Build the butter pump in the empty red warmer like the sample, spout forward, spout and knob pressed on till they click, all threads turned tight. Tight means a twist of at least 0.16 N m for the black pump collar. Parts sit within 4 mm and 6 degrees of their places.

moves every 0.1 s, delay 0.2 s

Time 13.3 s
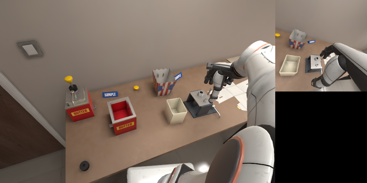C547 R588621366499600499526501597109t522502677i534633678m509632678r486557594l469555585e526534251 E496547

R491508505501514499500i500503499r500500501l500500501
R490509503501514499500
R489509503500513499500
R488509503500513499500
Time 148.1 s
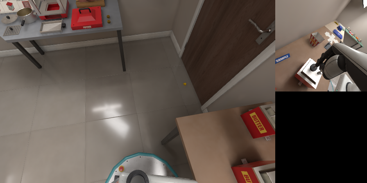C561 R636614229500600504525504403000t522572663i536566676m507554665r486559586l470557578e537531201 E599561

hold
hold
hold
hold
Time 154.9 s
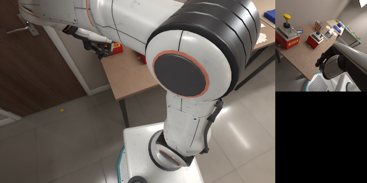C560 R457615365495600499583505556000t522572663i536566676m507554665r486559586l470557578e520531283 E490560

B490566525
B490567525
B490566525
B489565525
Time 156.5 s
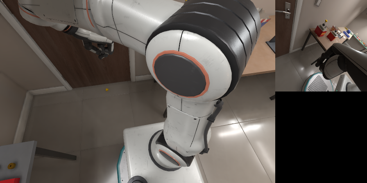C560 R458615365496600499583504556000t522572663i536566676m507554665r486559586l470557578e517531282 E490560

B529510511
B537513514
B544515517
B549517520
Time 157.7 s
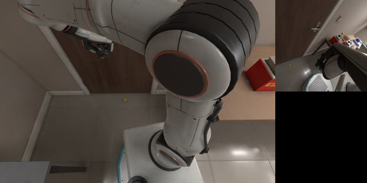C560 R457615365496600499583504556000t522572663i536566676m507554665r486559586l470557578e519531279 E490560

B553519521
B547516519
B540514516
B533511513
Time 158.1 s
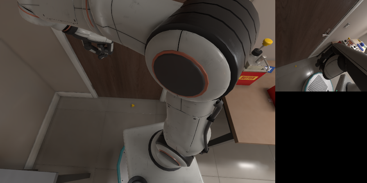C560 R457615365496600499583504556000t522572663i536566676m507554665r486559586l470557578e517531281 E490560

B525509510
B516506507
B507502503
hold
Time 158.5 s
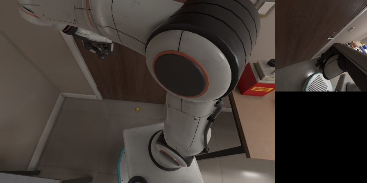C560 R458615365496600498583504556000t522572663i536567676m507554665r486559586l470557578e518531280 E490560

hold
hold
hold
hold
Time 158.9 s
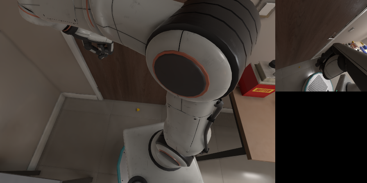C560 R457615365496600499583504556000t522572663i536567676m507554665r486559586l470557578e517531282 E490560

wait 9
Rt494473508i503512504m493519513
Rt494462511i505527507m493513506
Rt493442513i503553507m493501484r500499502l500500501
Rt489427506i492563498m497497456r500500503l500499502
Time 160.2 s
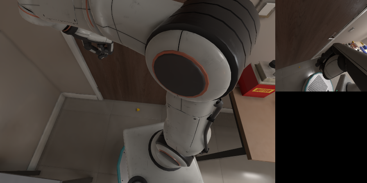C560 R457615365496600499583504556000t522572663i536567677m508554665r486559586l470557578e517531282 E490560

Rt500449499i487549494m497502445r500500503l501498504
Rt504473497i491527494m499508467r500500503l501498504
Rt505489499i497510497m500505489r500500503l500500503
Rt502496500i500505498m500501498r500500503l500500502
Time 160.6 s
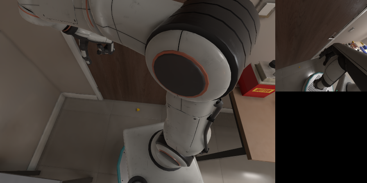C560 R457615365496600499583504556081t514495674i532638680m503557623r486558589l470556580e517531282 E490560

Rt502499501m500501499r500499502l500501502
Ri499501500m500501498r500499502
Ri494500500m500501500
Rt501501501i497499501
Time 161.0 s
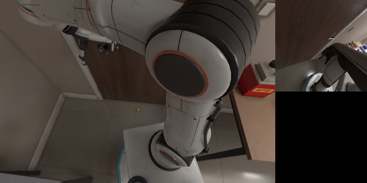C560 R457615365496600499583504556100t519484673i529649677m503562611r486558592l470555584e517531282 E490560

R502502499i498499500m500501500
R502505499i498498500e500506500
R501508500t500499500i498499500e500511500
R501511500m500501500e500514500
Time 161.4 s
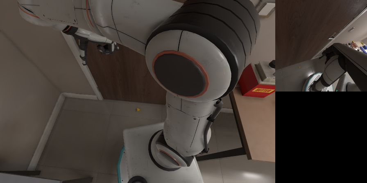C560 R457615365496600499583504556100t521485675i526651676m503563610r486557594l470556585e517531282 E490560

R501515500m500501500e500516500
R501518499e500519500
R501520500e500520500
R502523500t501500500e500521500
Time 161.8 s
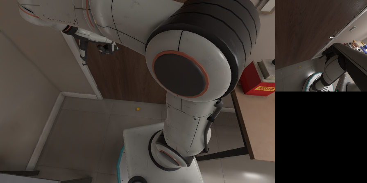C560 R457615365496600499583504556100t521484675i526648677m503563608r486557594l470556585e517531282 E490560

R502526500e499521501
R501522499e500521500
R501519499e500521500
R501520499e500520500
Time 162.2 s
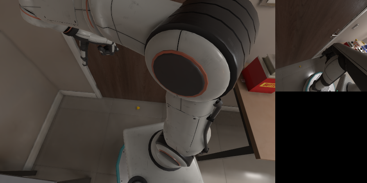C560 R457617365496600499583504556100t521484675i526648677m503563608r486557594l470556585e516531282 E490560

R502519500e500520500
R501518500e500520500
R501519500e500520500
R501519499e500520500
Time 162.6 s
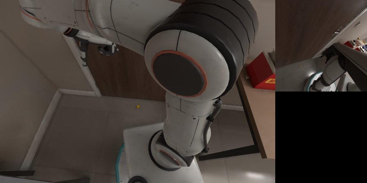C560 R457617365496600499583504556100t522484675i526648677m503563608r486557594l470556585e517531282 E490560

R502520499e500520500
R501519500e500520500
R501518500e500520500
R501518500e500520500
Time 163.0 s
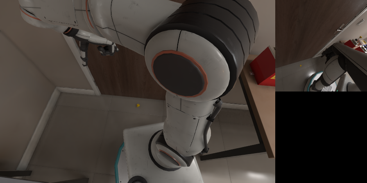C560 R457617365496600499583504556100t522484675i526648677m503563608r486557594l470556585e517531282 E490560

R501520500e500520500
R501520500e500520500
R502519499e500520500
R502518499e501520500
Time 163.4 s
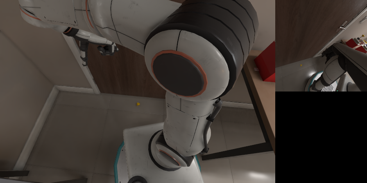C560 R457617365496600499583504556100t522484675i526648677m503563608r486557594l470556585e516531282 E490560

R501519500e500520500
R501519500e500520500
R501520500e500520500
R501520499e500520500
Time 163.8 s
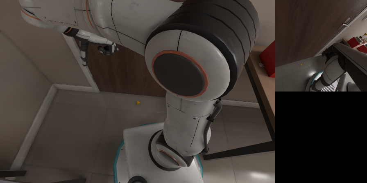C560 R457617365496600499583504556100t522484675i526648677m503563608r486557594l470556585e517531282 E490560

R501519499e500520500
R501518500e500521500
R501519500e500520500
R501519500e500520500
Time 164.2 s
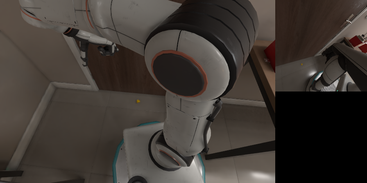C560 R457617365496600499583504556100t522484675i526648677m503563608r486557594l470556585e516532282 E490560

R501519500e500520500
R501520499e500520500
R501520499e500520500
R501519500e500520500
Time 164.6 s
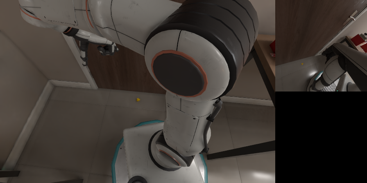C560 R457616365496600499583504556100t522484675i526648677m503563608r486557594l470556585e516532282 E490560

R501519500e500520500
R501518500e500520500
R501519500e500520500
R501519500e500520500
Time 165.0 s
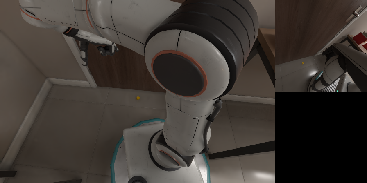C560 R457617365496600499583504556100t522484675i526648677m503563608r486557594l470556585e516531282 E490560

R501519499e500520500
R501519499e500520500
R501520500e500520500
R501519500e500520500
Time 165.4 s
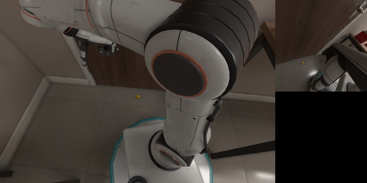C560 R457616365496600499583504556100t522484675i526648677m503563608r486557594l470556585e516531282 E490560

R501517500e500520500
R501513500e501520499
R501510500e501516499
R501507500e500510500
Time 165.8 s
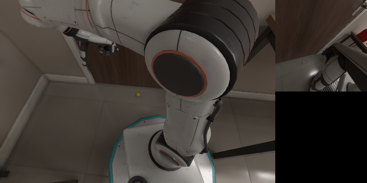C560 R457616365496600499583504556100t522484675i526648677m503563608r486557594l470556585e516532282 E490560

R501504500
hold
hold
hold
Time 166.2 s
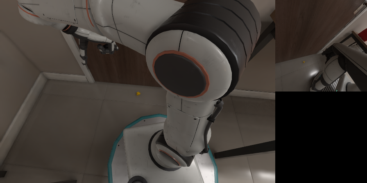C560 R457615365496600499583504556100t522484675i526648677m503563608r486557594l470556585e517531282 E490560

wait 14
Ri498501499
hold
hold
hold
hold
hold
hold
hold
hold
hold
hold
hold
hold
hold
Ri498503499
hold
hold
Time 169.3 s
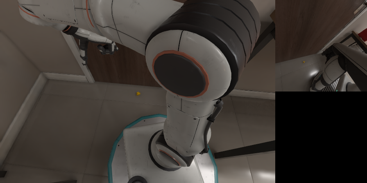C560 R457615365496600499583504556099t522484675i526646677m503562608r486557594l470556585e517531282 E490560

hold
Ri498499500
Ri498499500
Ri498500500
Ri498500500
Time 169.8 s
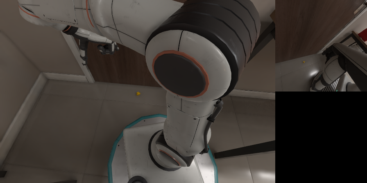C560 R457615365496600499583504556100t522484675i525649676m503563608r486557594l470556585e517531282 E490560

Rm501500500
hold
hold
hold
Ri499499500
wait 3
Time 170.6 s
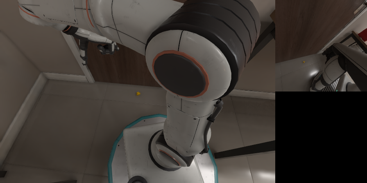C560 R457615365496600499583504556100t522484675i523649676m504563608r486557594l470556585e517531282 E490560

hold
Ri498502499
hold
hold
hold
Rm501501501
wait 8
Rm501501501
hold
hold
hold
hold
hold
Rm501500501
hold
hold
hold
Rm501501500
hold
hold
Ri500502499m501499498
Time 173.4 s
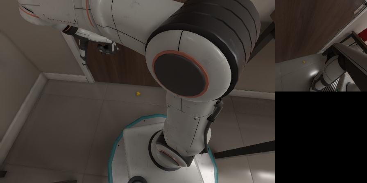C560 R457615365496600499583504556099t522484675i522647677m507563609r486557594l470556585e517531282 E490560

hold
hold
Rm500499499
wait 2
Rm500500499
hold
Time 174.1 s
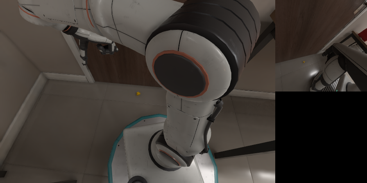C560 R457615365496600499583504556097t522484675i522644678m509562607r486557594l470556585e517531282 E490560

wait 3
R503507501t500511502i500497500
R505516503499501501500t500517502i500491500
R509526505497504502500t500516501i500492499
R512532505494507503500t500511500i500493499
R514537505491510506500t500511500i500492500
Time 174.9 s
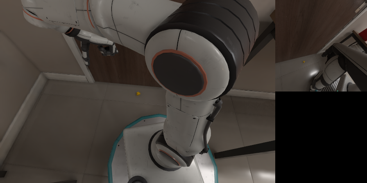C560 R458618366495600498583505556084t522495677i522637680m509562606r486557594l470556585e516531282 E490560

R516539505489513507500t500513500i500488500
R516539504488516508500t500511500i500490500
R515539503487518509500t500509500i500490500
R515537503488518509500t500502500i500496500
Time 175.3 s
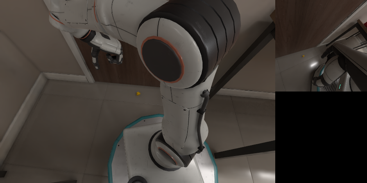C560 R463635368487598487589518541061t522511677i522625678m509562606r486557594l470556585e514533288 E490560

R515538504488518509500t500502500i500496500
R515537504488518509500t500502500i500496500m500500499
R516537504489519509500t500517498i501482498m500500496r500500497l501500497
R515537504490519509500t500502500i500497500m500499500r499500500l501500500
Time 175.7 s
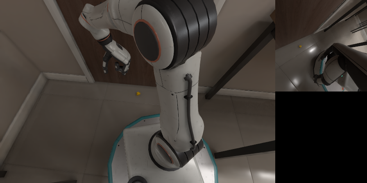C560 R469652369468591474593535510050t522518677i522616678m509562606r486557594l470556585e512536300 E490560

R515537503490519509500t499496500i499504500r500500501
R515537503490520509500m500500502
R515535503491520508500
R514534503492521508500t500499500
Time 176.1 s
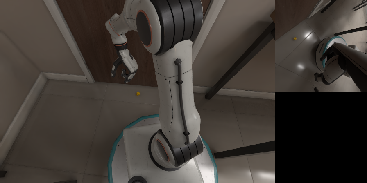C560 R474669370448580472585547476041t522523677i522610678m509561605r486557593l470556584e513542313 E490560

R514534503492521507500
R514533503493521507500
R513533503493521507500
R513533503493522506500
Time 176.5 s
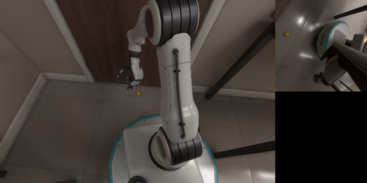C560 R479684372431569480566551445046t521520676i521613678m509562606r486557594l470556585e518550325 E490560

R512533504493522506500
R512531504493522506500
R512531504493522506500
R512531503493522505500
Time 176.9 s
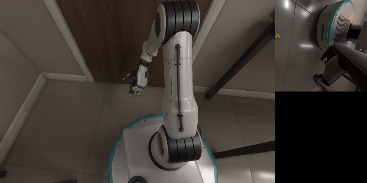C560 R483697375421561496542549424047t521519677i521613678m509562606r486557594l470556585e525559336 E490560

R512532503492522505500
R511532504492522505500
R511532504493522504500
R511531503493522504500
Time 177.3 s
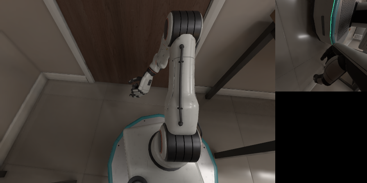C560 R488711378418555516510541409047t521519677i521613678m509562606r486557594l470556585e534570345 E490560

R511532503492522504500
R511533504492522503500
R511533504493522503500
R511533505493522503500
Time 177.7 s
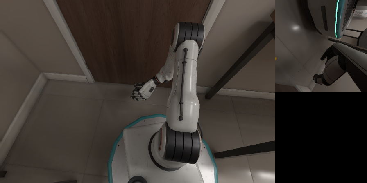C560 R493728381424552539471527408047t521519677i521613678m509562606r486557594l470556585e543584352 E490560

R510535505493522503500
R510536506493523503500
R510537507493523503500
R510540509493523502500
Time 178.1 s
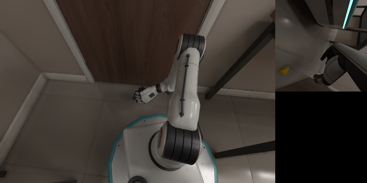C560 R498742384436554554444516418047t521519677i521613678m509562606r486557594l470556585e551599355 E490560

R509542510493522502500
R506539513495519502500
R503535515496515501500
R499526515498510500500
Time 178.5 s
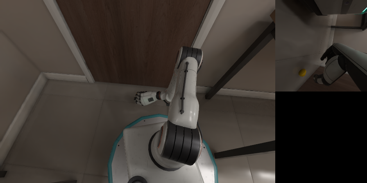C560 R505762389457559568417503444047t521519677i521613678m509562606r486557594l470556585e555616356 E490560

R495516513
R495508510500501500500
R496505508
R497502504
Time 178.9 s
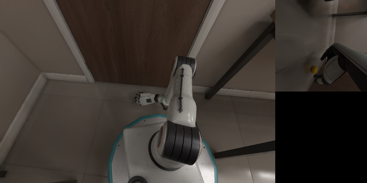C560 R505775395467562571409500458047t521519677i521613678m509562606r486557594l470556585e552628356 E490560

hold
hold
hold
hold
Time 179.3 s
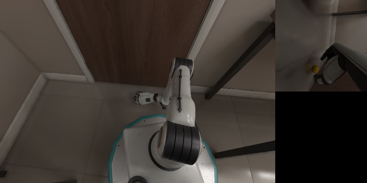C560 R504776398467562571409500458047t521519677i521613678m509562606r486557594l470556585e551630356 E490560

hold
hold
R499499501
hold
R500499500
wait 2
R498503504t500506500i500495500
R496507509
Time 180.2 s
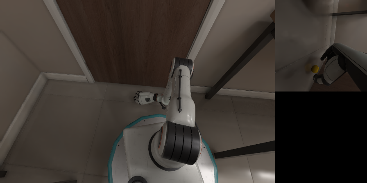C560 R504776398467562571409500458047t521519677i521613678m509562606r486557594l470556585e551630356 E490560

R496509510t500505500i500495500
R496509510t500504500i500495500
R495508510t500499500i500499500
R495507509t500504500i500496500m500500499r500500499l500500499
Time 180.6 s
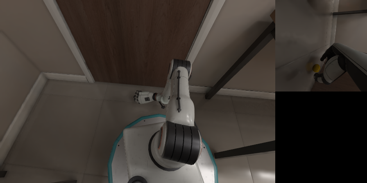C560 R503779401467562571409500458039t521525677i521608678m509562606r486557594l470556585e549633356 E490560

R497506507t500502500i500498500m501500500r499500500l500499500
R498504505t500505500i500495500m500500501l500499500
Rt500505500i500495500m500500501l501500500
R499499501i500495500
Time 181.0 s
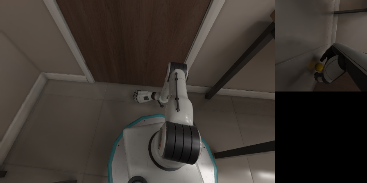C560 R501783405467562571409500458034t521528677i521604678m509562605r486557594l470555584e547638355 E490560

Rt500504500i500495500r501500500
R500499501t500504500i500495500
Rt500504500i500495500
Rt500504500i500495500
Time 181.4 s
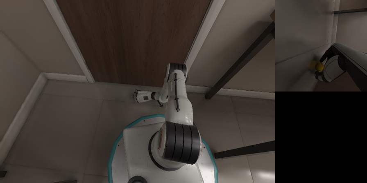C560 R501783406467562571409500458026t521533677i522599678m509562606r486557594l470555585e546639355 E490560

Rt500504500i500495500
Rt500501499i500498499
Rt501506498i501493498m500500498r499500498l500500498
Rt501511497i501489497m500499495r500500496l500500496
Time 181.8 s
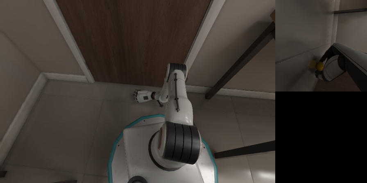C560 R501783406467562571409500458020t521537677i522594679m509562606r486557594l470555585e546639355 E490560

Rt501513497i501489497r500500496l501500496
Rt501512498m500500495r500500496l501501496
R500498499m500500495r500500496l501501496
R501491498m500500495r500501496
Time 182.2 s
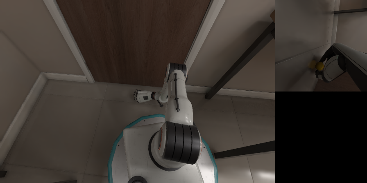C560 R501783406467562571409500458018t521538676i522593678m509561602r486557590l470555581e546639355 E490560

R502482496501500500500m500500496r500501496l500501497
R502472494503498499500m500500496r499501496l500501497
R500466491505495498500m500500496r499501496l500501497
R498464490509490498500
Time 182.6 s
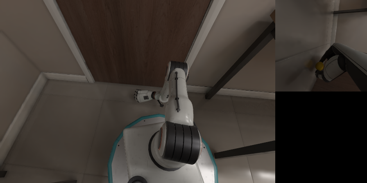C560 R501779405467561572409500458018t521538676i522592677m509561595r486557585l470557577e547635356 E490560

R497463488513486497500m500501497r500502498l500501498
R496463488516485497500
R495464489517484497500m500502498r500502498l500501499
R495466489518484498500
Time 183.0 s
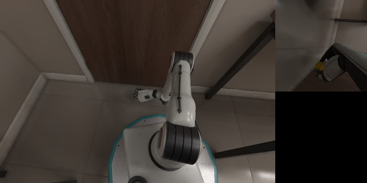C560 R500763400459553574416510447018t521538676i522592677m509562591r486558581l469558573e549619357 E490560

R495465490519484498500
R495465490519484498500
R496465490519484498500
R496466490520484498500
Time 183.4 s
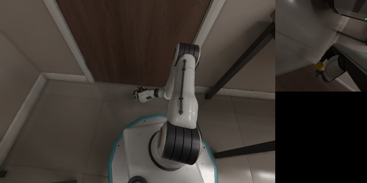C560 R497747395444535575431530434019t521538676i522592677m509564589r486560580l469559572e550608356 E490560

R496466491520484499500
R496466491520484499500
R496466490519485499500
R496467490519486500500
